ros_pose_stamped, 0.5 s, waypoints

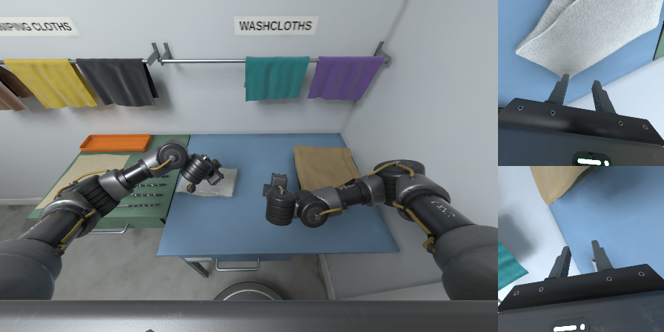R 505 -97 930, 78 -8 -62, -61 12 -79, 40. L 593 135 890, 59 -12 -80, 67 62 40, 44. Base. Head 0 50. Camera 127 0 1486, 64 0 -77, 0 -100 0
right_pose: {position: {x: 0.5052, y: -0.0973, z: 0.9297}, orientation: {x: -0.585, y: 0.683, z: -0.317, w: 0.302}}
right_gripper: {position: 0.0400}
left_pose: {position: {x: 0.5929, y: 0.1350, z: 0.8902}, orientation: {x: 0.426, y: 0.847, z: 0.081, w: 0.307}}
left_gripper: {position: 0.0440}
base: {forward: 0.0000, left: 0.0000, turn_left: 0.000}
head: {pan: 0.001, tilt: 0.881}

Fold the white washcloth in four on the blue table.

right_pose: {position: {x: 0.5053, y: -0.0972, z: 0.9297}, orientation: {x: -0.585, y: 0.683, z: -0.317, w: 0.302}}
left_pose: {position: {x: 0.5903, y: 0.0825, z: 0.8620}, orientation: {x: 0.141, y: 0.945, z: 0.051, w: 0.290}}
